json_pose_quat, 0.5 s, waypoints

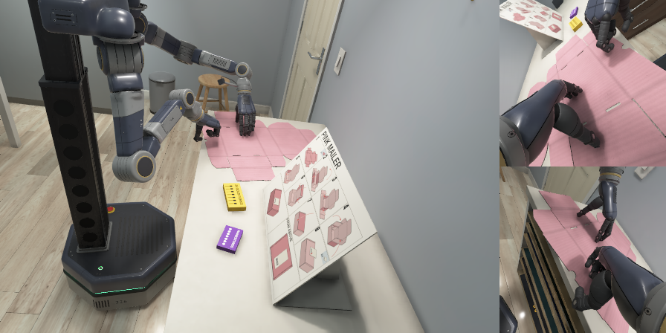R 365 -44 16, 6 3 -100, 90 42 7, 28, tips 16 17 107, 16 77 107, 6 43 74, -10 40 66, -22 39 60. L 524 67 18, 0 2 -100, 0 100 2, 96, tips 15 12 123, 21 -106 124, 5 -106 125, -13 -107 122, -28 -104 102. Base. Camera 178 -1123 660, 28 78 -56, 96 -24 15
{"right": {"position": [0.365, -0.044, 0.016], "rotation": [0.019, 0.536, 0.844, 0.027], "gripper": 0.028, "thumb": [0.016, 0.017, 0.107], "index": [0.016, 0.077, 0.107], "middle": [0.006, 0.043, 0.074], "ring": [-0.010, 0.040, 0.066], "little": [-0.022, 0.039, 0.060]}, "left": {"position": [0.524, 0.067, 0.018], "rotation": [0.001, 0.000, 1.000, 0.010], "gripper": 0.096, "thumb": [0.015, 0.012, 0.123], "index": [0.021, -0.106, 0.124], "middle": [0.005, -0.106, 0.125], "ring": [-0.013, -0.107, 0.122], "little": [-0.028, -0.104, 0.102]}, "base": [0.000, 0.000, 0.000]}

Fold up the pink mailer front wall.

{"right": {"position": [0.364, -0.044, 0.017], "rotation": [0.019, 0.536, 0.844, 0.028], "thumb": [0.016, 0.017, 0.106], "middle": [0.006, 0.044, 0.074], "ring": [-0.010, 0.040, 0.067], "little": [-0.021, 0.039, 0.060]}, "left": {"position": [0.523, 0.068, 0.003], "rotation": [0.000, 0.000, 1.000, 0.014], "middle": [0.004, -0.107, 0.127]}}
